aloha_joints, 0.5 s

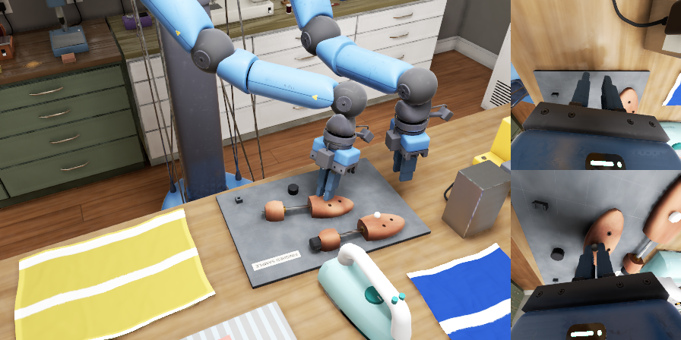R joints -35 36 51 -15 -91 111, 557 52 53, 10 -24 -97, 97 25 4, 11. L joints 1 29 70 -3 -97 -111, 608 233 75, 3 5 -100, 94 -34 1, 25. Torso joints 681. Base. Camera 1121 -422 733, -68 36 -64, 49 87 -3
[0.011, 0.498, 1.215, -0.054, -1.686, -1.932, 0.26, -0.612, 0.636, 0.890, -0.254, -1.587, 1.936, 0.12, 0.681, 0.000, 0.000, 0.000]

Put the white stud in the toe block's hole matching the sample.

[0.011, 0.497, 1.222, -0.054, -1.692, -1.932, 0.26, -0.614, 0.613, 0.941, -0.256, -1.609, 1.933, 0.28, 0.681, 0.000, 0.000, 0.000]
